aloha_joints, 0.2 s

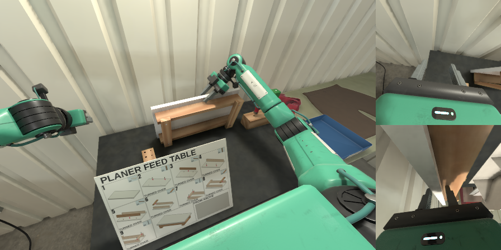R joints 55 42 -30 74 -87 95 106, 697 -325 232, 9 66 -75, -99 -2 -13, 36. L joints 100 51 -101 120 -132 70 79, 644 211 282, 72 0 -70, -1 -100 -1, 60. Torso joints 707. Base. Head -20 45. Camera 133 -29 660, 67 -25 -70, -35 -94 0
[1.744, 0.883, -1.770, 2.091, -2.296, 1.220, 1.371, 0.55, 0.956, 0.733, -0.529, 1.283, -1.523, 1.651, 1.851, 0.32, 0.707, 0.000, 0.000, 0.000, -0.354, 0.778]

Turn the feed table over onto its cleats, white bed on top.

[1.744, 0.883, -1.770, 2.090, -2.296, 1.220, 1.371, 0.55, 0.959, 0.732, -0.530, 1.277, -1.521, 1.656, 1.845, 0.01, 0.707, 0.000, 0.000, 0.000, -0.354, 0.778]
